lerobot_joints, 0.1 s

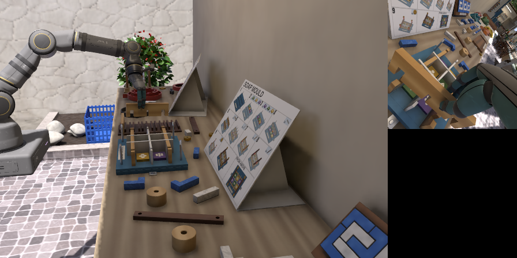R joints -32 38 -29 69 -20 79 96, 556 17 161, 0 0 -100, 11 -99 0, 8, tips 13 29 105, 18 49 106, 3 49 105. Torso joints 533. Base. Camera 531 -1267 490, 16 93 -32, 98 -17 0
{"j1.pos": -32.4, "j2.pos": 37.6, "j3.pos": -29.0, "j4.pos": 69.0, "j5.pos": -20.2, "j6.pos": 79.2, "j7.pos": 96.4, "grip.pos": 10, "thumb_x.pos": 12.7, "thumb_y.pos": 28.7, "thumb_z.pos": 104.7, "index_x.pos": 17.6, "index_y.pos": 49.2, "index_z.pos": 105.6, "middle_x.pos": 3.2, "middle_y.pos": 49.2, "middle_z.pos": 105.2, "t1.pos": 533.3, "forward.pos": 0.0, "left.pos": 0.0, "turn_left.pos": 0.0}

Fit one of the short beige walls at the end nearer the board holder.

{"j1.pos": -31.2, "j2.pos": 39.8, "j3.pos": -29.6, "j4.pos": 68.3, "j5.pos": -18.6, "j6.pos": 80.6, "j7.pos": 100.1, "grip.pos": 0, "thumb_x.pos": 13.0, "thumb_y.pos": 38.3, "thumb_z.pos": 101.9, "index_x.pos": 17.0, "index_y.pos": 44.9, "index_z.pos": 103.6, "middle_x.pos": 3.5, "middle_y.pos": 45.1, "middle_z.pos": 103.6, "t1.pos": 533.3, "forward.pos": 0.1, "left.pos": 0.1, "turn_left.pos": 0.0}
